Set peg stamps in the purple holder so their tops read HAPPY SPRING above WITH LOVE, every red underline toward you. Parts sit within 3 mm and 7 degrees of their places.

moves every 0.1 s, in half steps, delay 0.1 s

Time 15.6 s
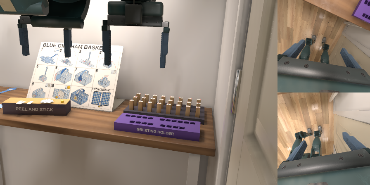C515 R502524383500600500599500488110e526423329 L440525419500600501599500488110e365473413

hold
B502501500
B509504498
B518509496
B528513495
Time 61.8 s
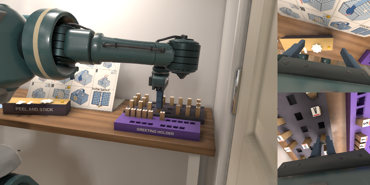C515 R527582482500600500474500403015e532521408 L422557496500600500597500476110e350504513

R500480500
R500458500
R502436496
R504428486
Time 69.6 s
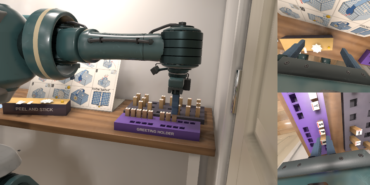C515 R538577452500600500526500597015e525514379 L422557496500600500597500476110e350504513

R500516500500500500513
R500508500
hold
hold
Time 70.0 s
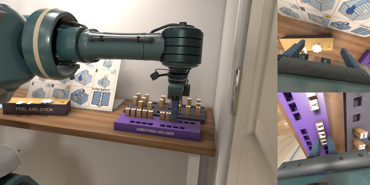C515 R538582452500600500526500597028e526514380 L422557496500600500597500476110e350504513

R500494500
R500472500
R499450501500504500500
R495454515500522500500
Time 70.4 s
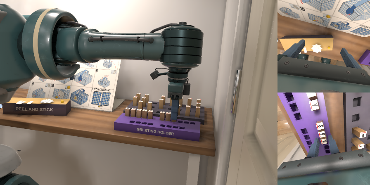C515 R538579452500600500526500597028e526514379 L422557496500600500597500476110e350504513

R490470531500546500500
R483488550500572500500
R478496563500594500500
R477500570500604500500
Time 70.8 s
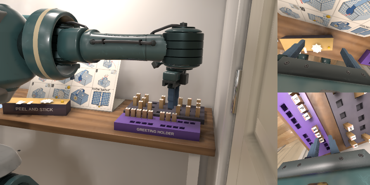C515 R535572461500600500562500578028e529515388 L422557496500600500597500476110e350504513

R475502571500606500500
R475502571501606501500
R477500570501606501500
R477500570500606500500
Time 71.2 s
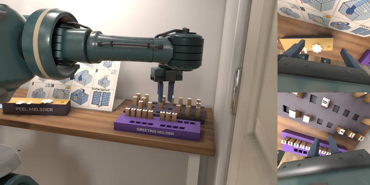C515 R531573474500600500598500521028e531517399 L422557496500600500597500476110e350504513

R477502570500606500500e503508572
R475502571501608501500e499504571
R475500571501608501500e495504572
R477502570500606500500
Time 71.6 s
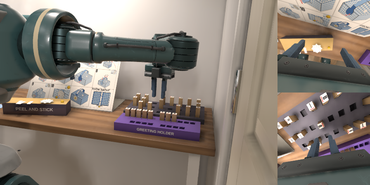C515 R525573489500600500583500445028e532520415 L422557496500600500597500476110e350504513

R477502570500606500500
R477502570500606500500
R477502567501602499500
R480506553501580499500
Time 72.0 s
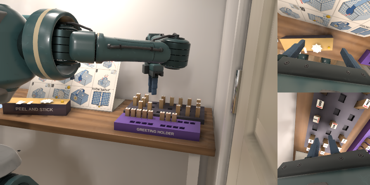C515 R520573505500600499519499402028e529522431 L422557496500600500597500476110e350504513

R487508536503556500500e488502532
R493506519501530501500e493498517
hold
hold
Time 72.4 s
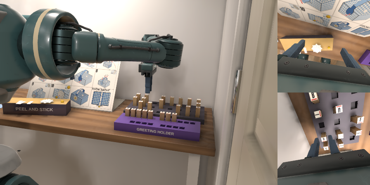C515 R517575513500600500474500403028e526522439 L422557496500600500597500476110e350504513

hold
R500520500
R499538501
R499538501
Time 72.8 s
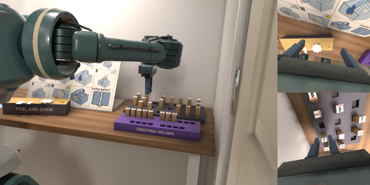C515 R517577513500600500475500403028e526523439 L422557496500600500597500476110e350504513

R500524500500500500472
R500512500
R500504500
hold
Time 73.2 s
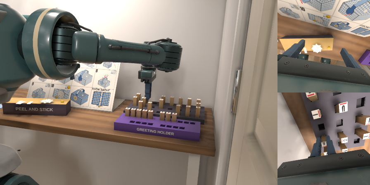C515 R517582513500600500475500403015e525525439 L422557496500600500597500476110e350504513

R500498500
R500480500
R501456499501498499500
R502436496501484499500
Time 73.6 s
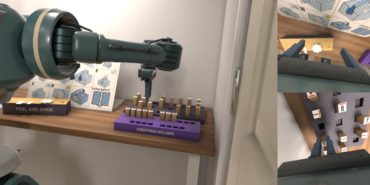C515 R517577513500600500475500403015e526524439 L422557496500600500597500476110e350504513

R506430489500468500500
R519444467499458501500
R531466439497452500500
R543486413500442500500
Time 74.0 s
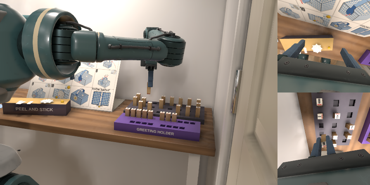C515 R519566508500600500500500400015e527520436 L422557496500600500597500476110e350504513

R552496397500432500500
R557502390499428499500
R557504390497426500500
R557504390499426501500
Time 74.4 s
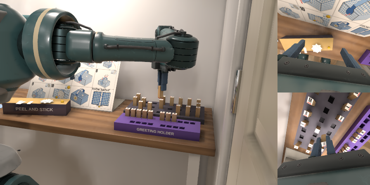C515 R531565486501600501548500412015e532519414 L422557496500600500597500476110e350504513

R557502390500426500500
R557502390499424499500
R555504394499428499500e478488407
R543506416499442501500e478496431
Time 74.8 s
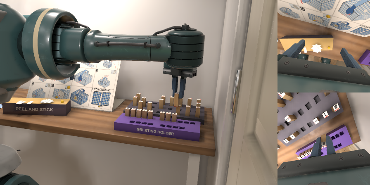C515 R543566462500600500587500451015e529515390 L422557496500600500597500476110e349504513

R530506443500460500500e484500455
R517504471499478499500
hold
hold
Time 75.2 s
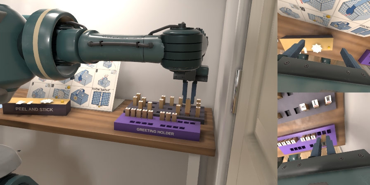C515 R549567451500600500597500474015e526514379 L422557496500600500597500476110e349504513

hold
hold
R499522501
R499544501
R500546500
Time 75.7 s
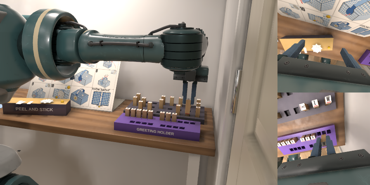C515 R549570451500600500597500474015e526514380 L422557496500600500597500476110e349504513

R500540500
R500534500
R500532500
R500526500
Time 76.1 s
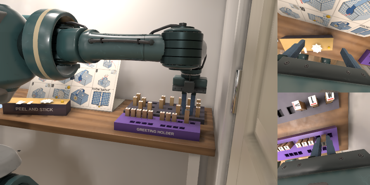C515 R549577451500600500597500474015e526514380 L422557496500600500597500476110e350504513

R500518500500500500513
hold
hold
R500500500
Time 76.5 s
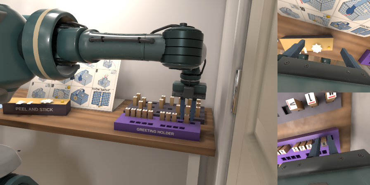C515 R549582451500600500597500474027e526514381 L422557496500600500597500476110e350504513

R500496500
R500472500
R498450504500498500500
R493454522500482500500
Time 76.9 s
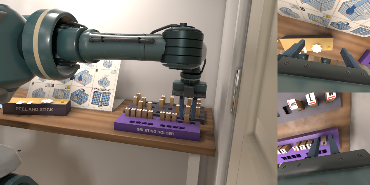C515 R549578451500600500597500474028e526514380 L422557496500600500597500476110e350504513

R488470546500464500500
R482488576500442500500
R477498596500424500500
R473500605500416500500
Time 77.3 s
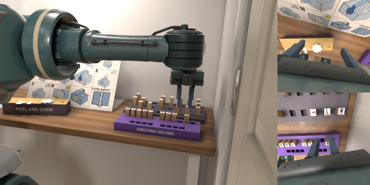C515 R546572461500600500600500500028e529515388 L422557496500600500597500476110e350504513

R473502608500416500500
R473502608501416499500e509510602
R472502606501416499500
R472500606501416499500
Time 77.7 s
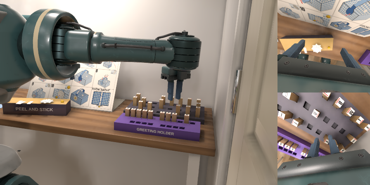C515 R540573484499600500581501559028e532519410 L422557496500600500597500476110e350504513

R473504602501420499500
R480508583501434499500
R487508557501454499500
R493506528501476499500
